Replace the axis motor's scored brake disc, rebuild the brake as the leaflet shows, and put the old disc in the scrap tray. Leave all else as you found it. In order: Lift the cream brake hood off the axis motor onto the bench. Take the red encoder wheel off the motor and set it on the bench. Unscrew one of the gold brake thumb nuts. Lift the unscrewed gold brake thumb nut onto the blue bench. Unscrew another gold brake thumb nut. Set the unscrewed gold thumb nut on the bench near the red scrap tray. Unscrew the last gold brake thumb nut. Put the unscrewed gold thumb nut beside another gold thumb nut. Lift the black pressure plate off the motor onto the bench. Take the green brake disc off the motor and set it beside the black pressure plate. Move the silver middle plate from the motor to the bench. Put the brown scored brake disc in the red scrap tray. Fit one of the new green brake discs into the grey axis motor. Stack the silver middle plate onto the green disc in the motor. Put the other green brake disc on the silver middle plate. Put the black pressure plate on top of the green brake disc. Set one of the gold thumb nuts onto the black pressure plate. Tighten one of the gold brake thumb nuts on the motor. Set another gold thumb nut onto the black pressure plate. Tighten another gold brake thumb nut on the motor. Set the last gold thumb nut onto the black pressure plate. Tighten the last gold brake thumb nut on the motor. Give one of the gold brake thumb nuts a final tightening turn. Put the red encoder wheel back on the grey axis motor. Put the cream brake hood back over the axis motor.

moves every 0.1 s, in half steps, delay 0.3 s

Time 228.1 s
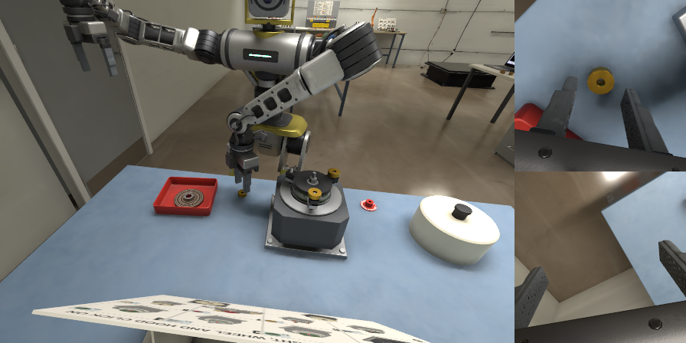C535 R382544438500600500590500457110e382521503 L490616395500600500552500414044e545519378

L500516500e505520497
hold
hold
L500500500500500500476
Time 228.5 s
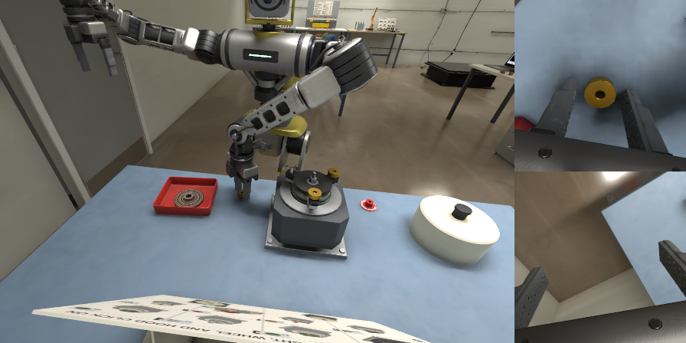C535 R382544438500600500590500457110e382520503 L490622395500600500552500414044e545524377

hold
hold
hold
hold
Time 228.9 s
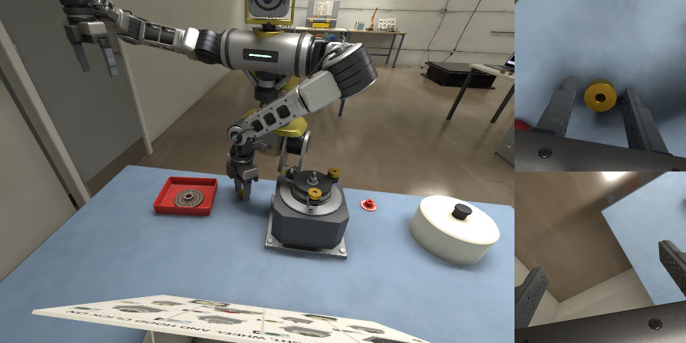C535 R382544438500600500590500457110e382521503 L490624395500600500552501414042e545526377

hold
L500468500
L500436500
L500424500
L501430502e514454507
L500456500
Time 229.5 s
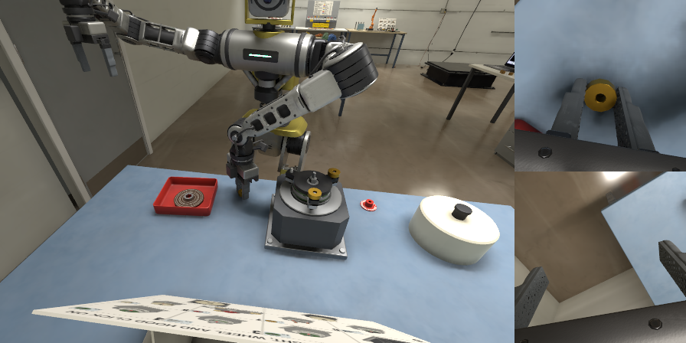C535 R382544438500600500590500457110e382521503 L490621395500600500552501415028e546524377

hold
hold
hold
L502466499500496500500
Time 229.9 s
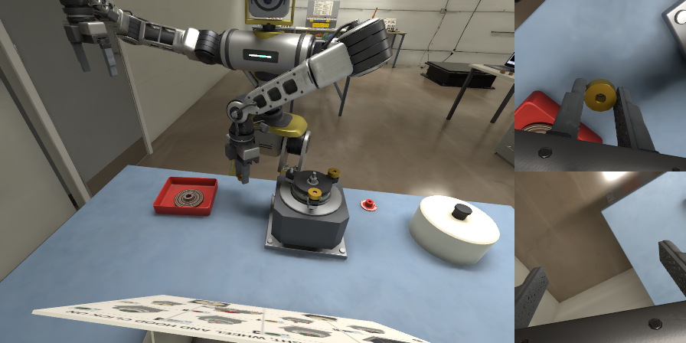C535 R382544438500600500590500457110e382521503 L490607395499600500552501414028e550515378

L505430497500486500500
L516416492500456500500
L526420485500428500500e544448517
L533428481502412499500e546448520
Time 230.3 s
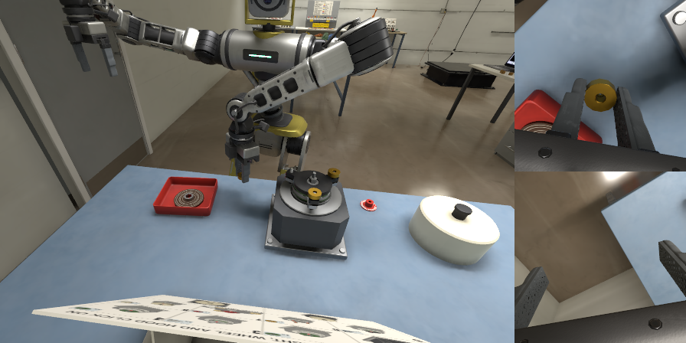C535 R381544438500600500590500457110e382521503 L490605395500600500553501415028e551514378

L535438480502408499500e547456522
L537446481502406499500e547464522
L540448477500406500500e549466523
L546456472500406500500e552470526
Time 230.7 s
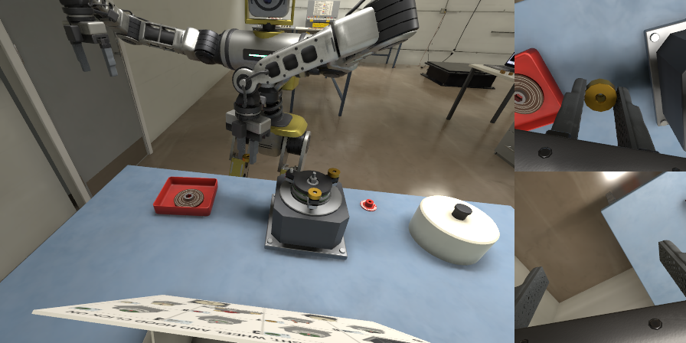C535 R382544438500600500590500457110e382520503 L495587392499600500586501449028e560503381

L553466471502406499500e552478526
L556478469502406499500
L559486466499408498500e560508516
L563494464499408498500e563522512
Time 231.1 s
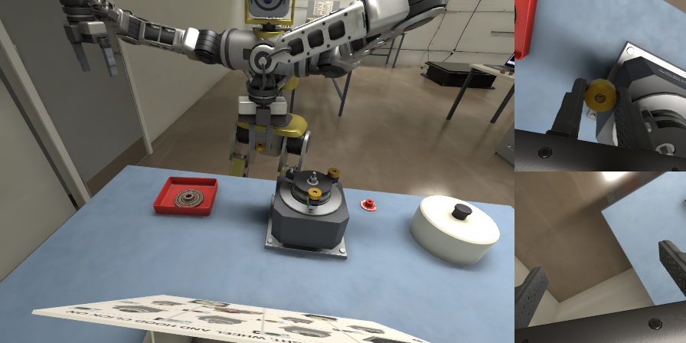C535 R382544438500600500590500457110e382521503 L504576386499600500598501517028e572495386

L561506465502410499500e559532510
L543532474502436499500e536532500
L522554486500464500500
L508540495
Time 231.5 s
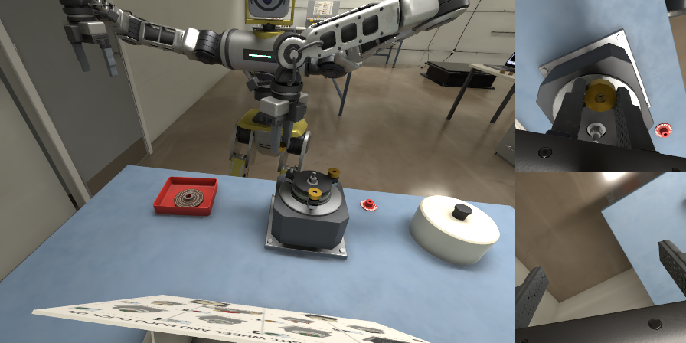C535 R382544438500600500590500457110e382521503 L515572380499600500570501571028e585496390

hold
L500500500500500500500
hold
hold
